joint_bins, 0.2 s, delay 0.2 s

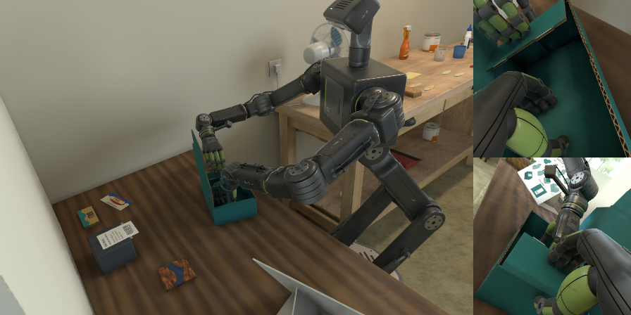R joints 53 31 -51 64 116 -80 -83, 506 -108 88, -7 41 -91, -14 90 42, 51, tips 15 14 124, 21 80 125, 4 79 125, -12 80 122, -28 82 110. L joints 72 31 -96 86 85 -37 -15, 497 32 17, 0 -1 -100, -38 92 -1, 45, tips 15 -18 123, 21 -79 125, 4 -77 125, -12 -80 122, -27 -82 110. Torso joints 409. Base. Camera 520 1039 778, -6 -87 -49, -99 12 -10

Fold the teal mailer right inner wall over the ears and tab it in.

134 127 115 134 115 134 140 136 128 128 128 128 127 129 128 129 128 128 128 128 128 128 128 128 128 128 128 128 128 128 132 128 128 128 128 128 128 128 128 128 128 128 128 128 128 128 128 128 128 128
